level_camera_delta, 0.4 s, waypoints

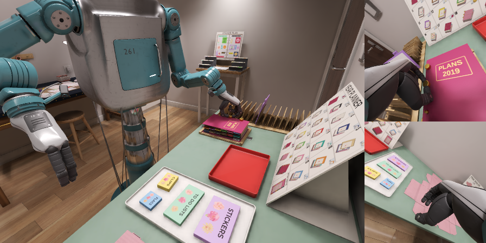R -259 264 306, 0 100 0, 72 0 -69, 33, tips 15 23 124, 21 71 125, 4 71 125. L 223 376 799, -1 100 0, -100 -1 5, 5, tips 17 -32 106, 18 -60 108, 7 -45 63. Base. Camera 427, -1 44 90, 100 2 0

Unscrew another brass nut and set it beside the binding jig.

R501501499500500500501t500500500i500500500m500500500 L501500498500527499503t500502500i499499499m500500500 B500500500
